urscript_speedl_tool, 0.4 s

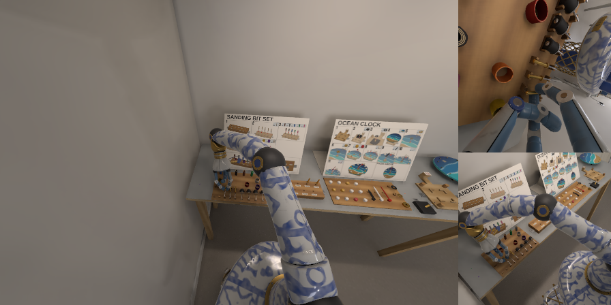R -18 657 395, 15 79 -59, -22 -56 -80, 15, tips 0 28 100, 9 4 148, -9 3 147. Base. Camera 1541, 0 72 69, 100 0 0

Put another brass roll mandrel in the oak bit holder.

speedl(in_tool([0.085, 0.011, -0.035, 0.40, -0.02, 0.29]), a=5)
rq_move(254)
set_thumb([0.000, 0.000, 0.000])
set_index([0.000, 0.000, 0.000])
set_middle([0.000, 0.000, 0.000])
set_base([0.000, 0.000, 0.000])
